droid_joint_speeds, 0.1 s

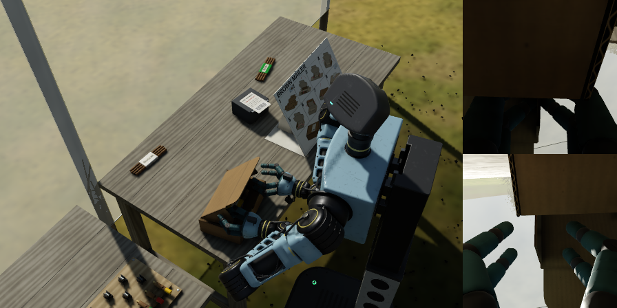R joints 38 37 -112 116 -59 -101 22, 384 -108 112, 100 -3 -5, 3 100 4, 58, tips 19 -37 131, 19 37 131, -19 37 131, -19 -37 131. L joints 47 32 -116 111 -48 -103 28, 430 106 112, 100 8 -3, -8 99 -7, 0, tips 18 6 131, 19 -7 130, -19 -8 131, -19 5 131. Torso joints 730. Base. Camera -68 917 1495, 32 -58 -75, -90 -43 -6

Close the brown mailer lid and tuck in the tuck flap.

[0.44, 1.21, -0.30, 0.75, -0.03, 1.29, -0.12, 0.47, 0.000, 0.000, 0.000, 0.000, 0.000, 0.000, 0.000, 0.000, 0.000, 0.000, 0.000, 0.000, 0.01, 0.00, 0.00, 0.01, 0.00, 0.00, -0.01, 1.00, 0.000, 0.000, 0.000, 0.000, 0.000, 0.000, 0.000, 0.000, 0.000, 0.000, 0.000, 0.000, -0.004, 0.000, 0.000, 0.00]
